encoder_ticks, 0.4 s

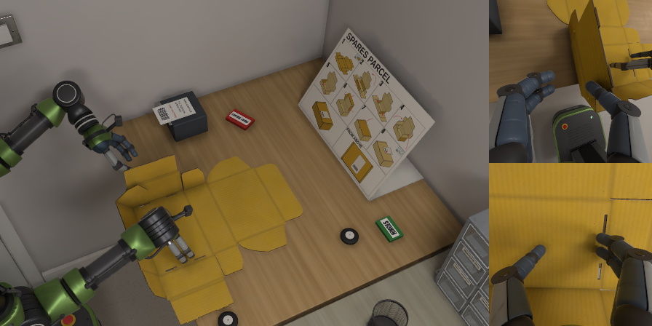R joints -14 4 94 36 -79 90, 529 -52 781, 29 0 -96, 11 -99 4, 76, tips 0 -47 146, 12 46 147, -12 46 146. L joints 19 -8 114 64 -102 62, 483 186 880, 51 -33 -79, -28 -94 21, 47, tips 0 32 146, 12 -32 147, -12 -32 147. Torso joints 616. Base. Camera 354 -854 2121, 26 57 -78, 91 -42 0
1889,2090,3123,2462,1146,3076,76,0,-47,146,12,46,147,-12,46,146,2262,1963,3343,2775,891,2756,47,0,32,146,12,-32,147,-12,-32,147,616,0,0,2048

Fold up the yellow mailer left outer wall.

1891,2089,3097,2469,1162,3057,82,0,-51,145,12,46,147,-12,47,148,2147,1923,3321,2833,1045,2782,48,0,33,146,12,-32,147,-12,-32,147,614,0,0,2048
